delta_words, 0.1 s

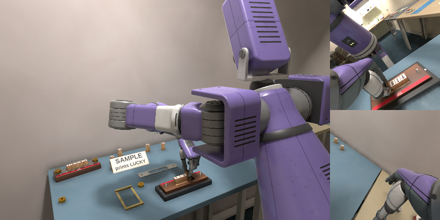R 421 377 1154, 0 100 0, -48 0 88, 96, tips 15 -12 123, 21 106 124, 4 106 125, -13 107 122. L 88 495 830, 0 100 0, -51 0 86, 5, tips 16 -32 124, 16 -59 125, 7 -45 63, -10 -43 56. Base. Camera 561, 0 27 96, 100 1 0

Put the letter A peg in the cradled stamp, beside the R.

R tipaway 0 L down 6 close 5t501489497i501511497m500500500r500500500
